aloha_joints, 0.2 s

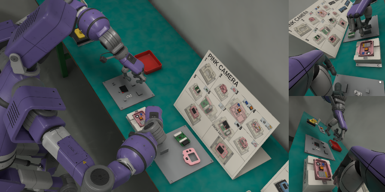R joints 89 79 -68 109 125 -38 -56, 486 -226 70, 16 29 -94, 46 82 33, 0, tips 21 44 80, 17 48 125, 6 44 75, -10 40 66. L joints 124 33 -95 109 69 -54 36, 514 -22 94, 0 0 -100, -67 74 0, 11, tips 18 -29 107, 17 -65 107, 7 -43 74, -10 -40 66. Torso joints 343. Base. Camera -6 -1117 1437, 30 57 -76, 89 -46 0
[2.158, 0.572, -1.654, 1.906, 1.202, -0.945, 0.629, 0.11, 0.018, -0.029, 0.107, 0.017, -0.065, 0.107, 0.007, -0.043, 0.074, -0.010, -0.040, 0.066, 1.550, 1.373, -1.193, 1.905, 2.178, -0.662, -0.977, 0.00, 0.021, 0.044, 0.080, 0.017, 0.048, 0.125, 0.006, 0.044, 0.075, -0.010, 0.040, 0.066, 0.343, 0.000, 0.000, 0.000]

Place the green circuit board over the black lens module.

[2.159, 0.573, -1.653, 1.907, 1.203, -0.946, 0.629, 0.11, 0.018, -0.029, 0.107, 0.017, -0.065, 0.107, 0.007, -0.043, 0.073, -0.010, -0.040, 0.065, 1.699, 1.357, -1.267, 1.808, 2.094, -0.816, -0.888, 0.00, 0.021, 0.044, 0.080, 0.017, 0.048, 0.125, 0.006, 0.043, 0.075, -0.010, 0.040, 0.067, 0.342, 0.000, 0.000, 0.000]
